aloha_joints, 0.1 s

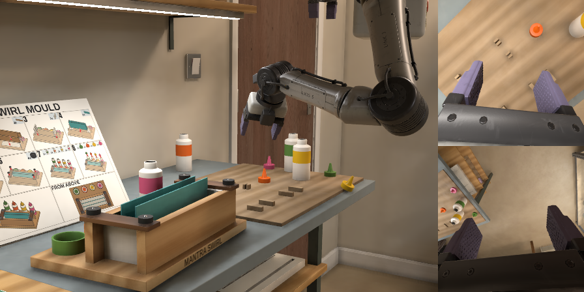R joints 32 131 -38 130 118 -70 40, 250 -500 516, 0 0 -100, -49 -87 0, 94. L joints -19 34 -9 133 43 -71 -39, 315 216 181, 35 -46 -82, -90 -41 -15, 74. Torso joints 740. Base. Camera -35 1707 388, 29 -94 -16, -96 -30 0
[-0.339, 0.598, -0.156, 2.322, 0.751, -1.235, -0.686, 0.79, 0.551, 2.288, -0.665, 2.266, 2.057, -1.219, 0.696, 1.00, 0.740, 0.000, 0.000, 0.000]

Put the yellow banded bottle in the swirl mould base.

[-0.199, 0.592, -0.380, 2.343, 0.752, -1.411, -0.765, 0.79, 0.552, 2.288, -0.666, 2.266, 2.057, -1.218, 0.695, 1.00, 0.740, 0.000, 0.000, 0.000]
